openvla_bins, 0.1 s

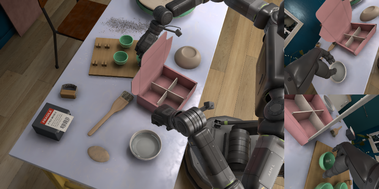R 9 -183 1378, -27 44 86, -42 75 -51, 58, tips 15 -3 125, 15 95 126, 6 44 74, -10 40 66, -22 40 60. L 86 109 1039, -4 56 83, 58 69 -43, 20, tips 15 -29 125, 24 -64 125, 7 -64 126, -10 -40 66, -21 -39 59. Base. Camera 1114, 4 -55 -83

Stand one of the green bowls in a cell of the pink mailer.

128 129 130 128 128 128 142 128 132 128 128 124 128 128 128 128 128 128 128 128 128 128 128 128 128 128 128 128 54 128 128 128 128 128 128 128 128 128 128 128 128 128 128 128 128 128 128
